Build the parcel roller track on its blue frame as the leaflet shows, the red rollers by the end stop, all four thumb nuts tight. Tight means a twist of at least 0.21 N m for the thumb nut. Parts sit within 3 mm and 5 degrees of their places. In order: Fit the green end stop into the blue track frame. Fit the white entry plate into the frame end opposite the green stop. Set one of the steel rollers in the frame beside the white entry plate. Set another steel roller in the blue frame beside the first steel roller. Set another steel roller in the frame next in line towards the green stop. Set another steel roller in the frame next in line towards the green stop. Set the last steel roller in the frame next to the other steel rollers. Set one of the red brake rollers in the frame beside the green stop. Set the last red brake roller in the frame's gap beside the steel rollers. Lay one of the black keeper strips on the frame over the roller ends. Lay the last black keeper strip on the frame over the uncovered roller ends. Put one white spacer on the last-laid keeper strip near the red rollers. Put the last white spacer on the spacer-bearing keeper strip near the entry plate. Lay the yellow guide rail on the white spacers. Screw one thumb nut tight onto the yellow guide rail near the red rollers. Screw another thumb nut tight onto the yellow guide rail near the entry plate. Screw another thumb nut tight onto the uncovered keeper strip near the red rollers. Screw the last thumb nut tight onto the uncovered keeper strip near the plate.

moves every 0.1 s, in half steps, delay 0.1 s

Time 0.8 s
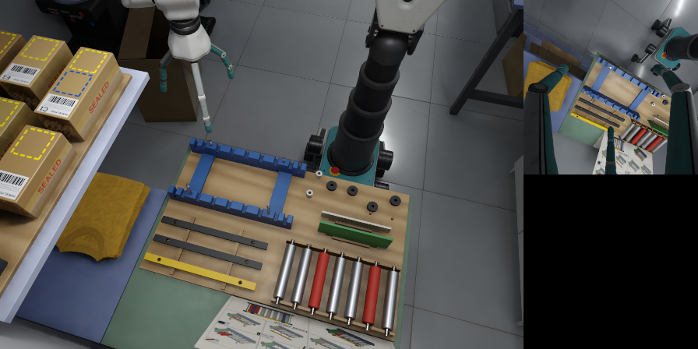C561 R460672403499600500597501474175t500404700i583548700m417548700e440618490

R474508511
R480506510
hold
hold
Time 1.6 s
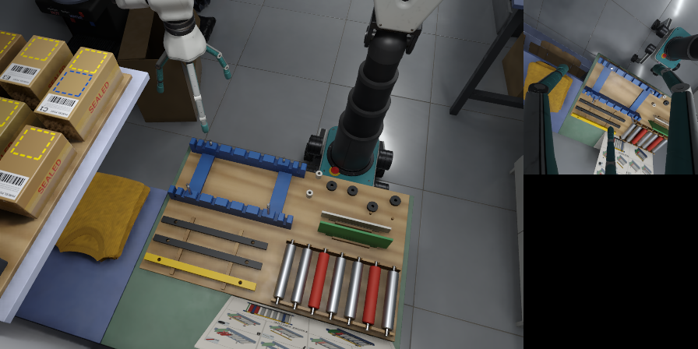C561 R456674404500600500597500474175t500404700i583548700m417548700e441616490

hold
hold
hold
hold
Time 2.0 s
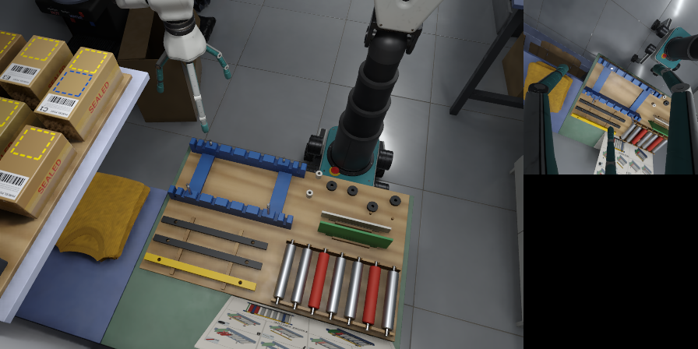C561 R456674404500600500597500474175t500404700i583548700m417548700e441615490

R506496498
R513496495498496496500
R523494493497494493500
R536492487495490487500
R547490483492486482500e499490503
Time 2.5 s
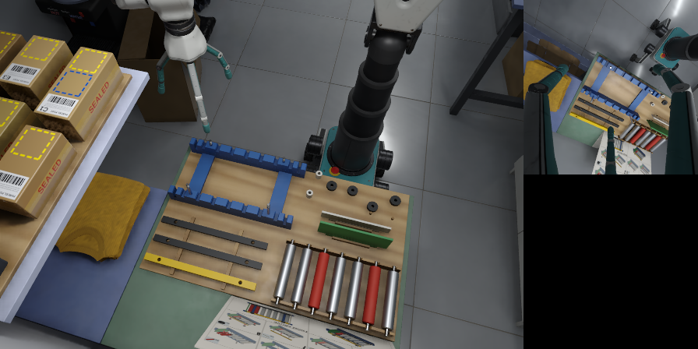C561 R457674404502600499597498475175t500404700i583548700m417548700e440616490

R562488477490480476500e498490501
R572482475488478470500
R585474469484474466500
R595466467480472463500e499498498
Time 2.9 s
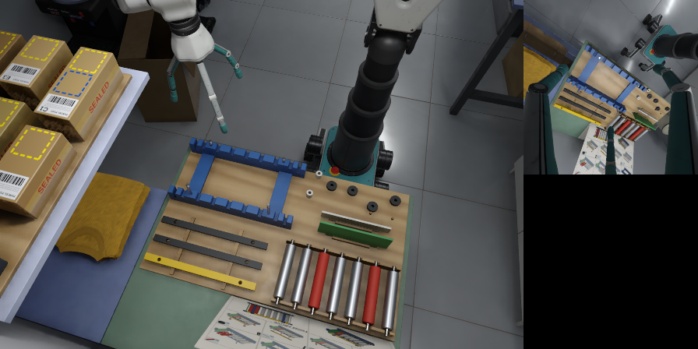C561 R467672400514599495598485485175t500404700i583548700m417548700e440616489

R604454464478470457500e498500496
R609442461474470452500e498494496
R615430459470470448500e499494492
R614414457466470445500e498496496
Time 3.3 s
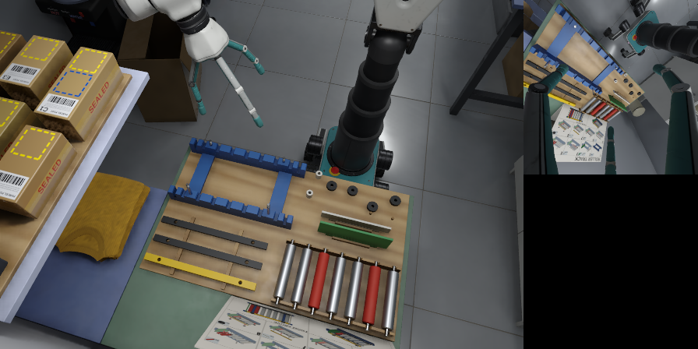C561 R485665394538592489592462505175t500404700i583548700m417548700e440618487

R614398455463472442500e499498492
R608384451460474441500e498500490
R600370450458478440500e497494488
R588356446456484436500e498492484
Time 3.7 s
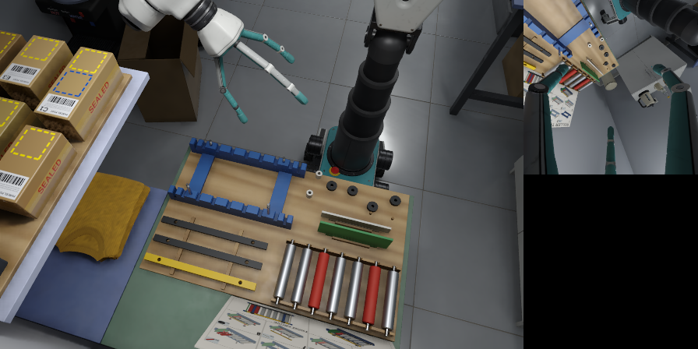C561 R505648386567571481573439529175t500404700i583548700m417548700e440619484

R571346442456490436500e498492484
R555340438456496436500e498496486
R534338432458504435500e498490484
R517340426461510436500e498488479
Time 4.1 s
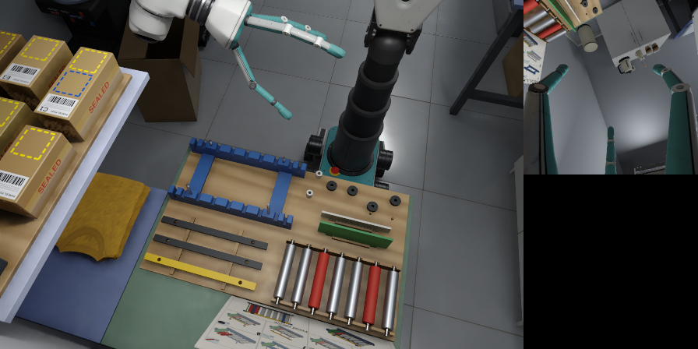C561 R520621376589537474546427551175t500404700i583548700m417548700e440619480

R497346419466518438500e498486479
R483356416471522441500e498482479
R469370415479526444500e499482481
R464386418487528447500e498478486
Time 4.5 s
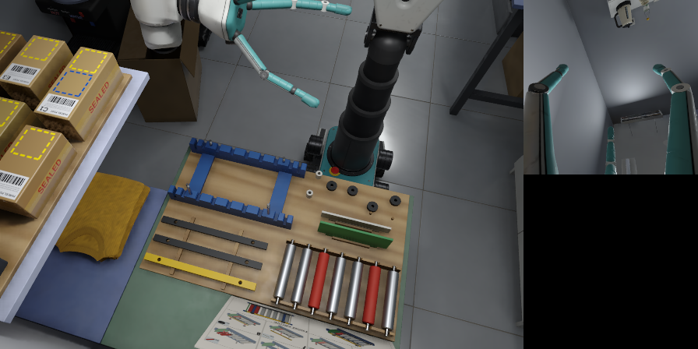C561 R521593362593498464524427564175t500404700i583548700m417548700e439617475

R462406423496528450500e499478487
R462424429504526451500
R464444433510522455500
R470462437515520457500
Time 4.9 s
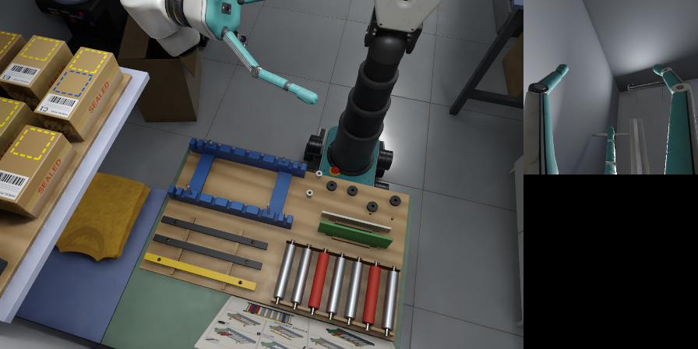C561 R513574348582471451511424565175t500404700i583548700m417548700e439613471

R473478440520518459500e498484494
R479496444526516463500
R483512449529516466500
R488530451533514469500
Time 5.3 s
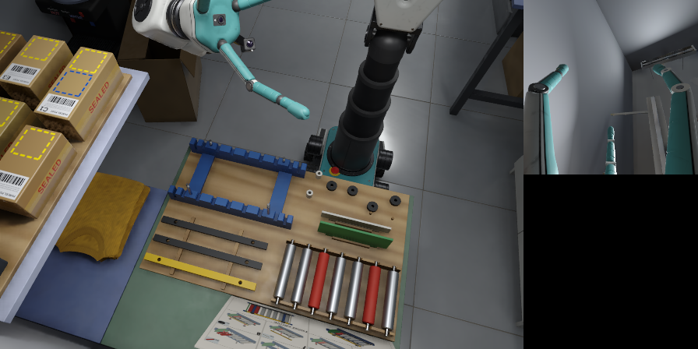C561 R507569336568458440498417556175t500404700i583548700m417548700e439612468

R494546455534512473500
R498556460536510477500
R506566467537510480500
R512572476539508484500
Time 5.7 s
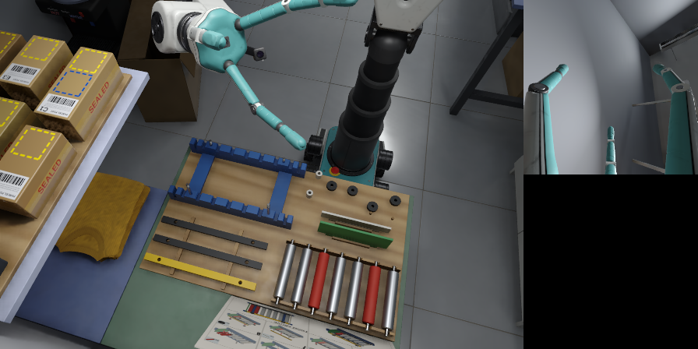C561 R504576327557461428487409540175t500404700i583548700m417548700e439613468

R515576485538506487500
R520576492538504487500
R525576498537502489500
R528574504535502490500
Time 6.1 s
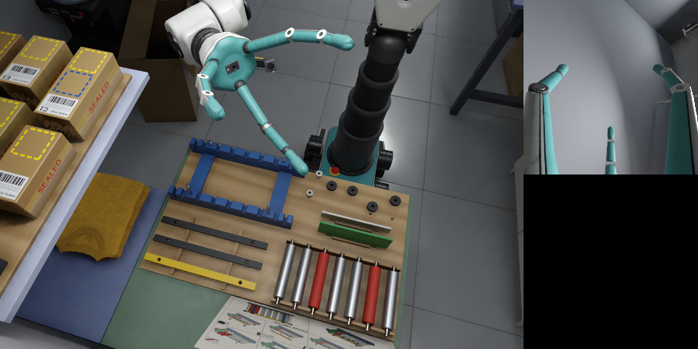C561 R504589323551472419480404521175t500404700i583548700m417548700e439614469

R530570509532500493500
R530562514530500494500
R528556516528498495500e512386504
R527550517524498495500e512394504
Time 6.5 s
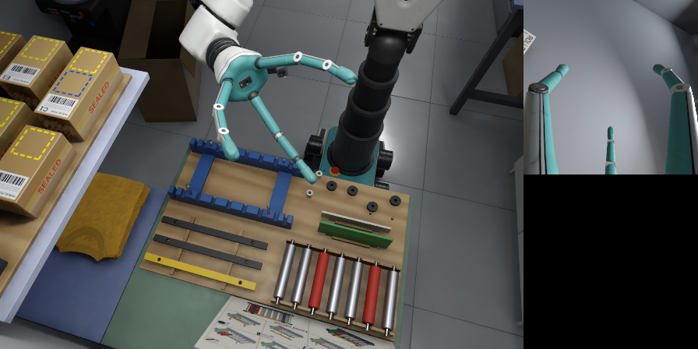C561 R508603323549484414475403503175t500404700i583548700m417548700e439607470

R523546519522498495500
R521540524522498495500
R515534526518498497500
R514526518514498496500
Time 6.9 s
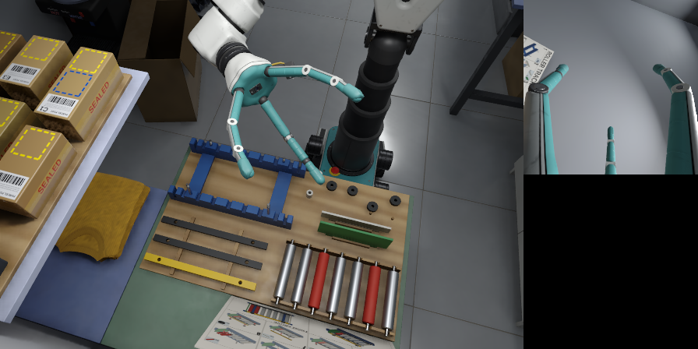C561 R512611325550493414472404491175t500404700i583548700m417548700e441594469

R511518511
R509508505506500500500
hold
hold
